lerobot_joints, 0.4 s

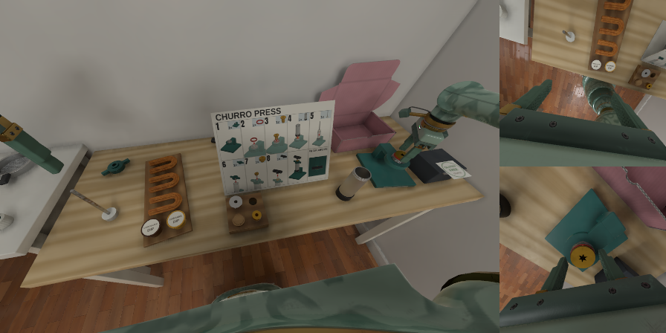R joints 95 68 -111 48 130 -88 -48, 451 -650 919, -1 0 -100, 79 -61 -1, 58. L joints 131 72 -98 121 160 -132 104, 362 329 1158, 0 0 -100, 7 -100 0, 110. Torso joints 337. Base. Camera 141 -14 1367, 61 -11 -78, -18 -98 0
{"right_j1.pos": 95.5, "right_j2.pos": 68.2, "right_j3.pos": -110.6, "right_j4.pos": 48.4, "right_j5.pos": 130.3, "right_j6.pos": -88.0, "right_j7.pos": -48.4, "right_grip.pos": 53, "left_j1.pos": 130.9, "left_j2.pos": 71.7, "left_j3.pos": -98.5, "left_j4.pos": 121.3, "left_j5.pos": 160.4, "left_j6.pos": -132.2, "left_j7.pos": 103.9, "left_grip.pos": 100, "t1.pos": 337.4, "forward.pos": 0.0, "left.pos": 0.0, "turn_left.pos": 0.0}

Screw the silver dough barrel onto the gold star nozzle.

{"right_j1.pos": 102.8, "right_j2.pos": 70.6, "right_j3.pos": -109.0, "right_j4.pos": 55.2, "right_j5.pos": 128.7, "right_j6.pos": -96.7, "right_j7.pos": -40.8, "right_grip.pos": 53, "left_j1.pos": 130.9, "left_j2.pos": 71.6, "left_j3.pos": -98.5, "left_j4.pos": 121.3, "left_j5.pos": 160.4, "left_j6.pos": -132.2, "left_j7.pos": 104.0, "left_grip.pos": 100, "t1.pos": 337.4, "forward.pos": -0.1, "left.pos": 0.1, "turn_left.pos": 0.0}
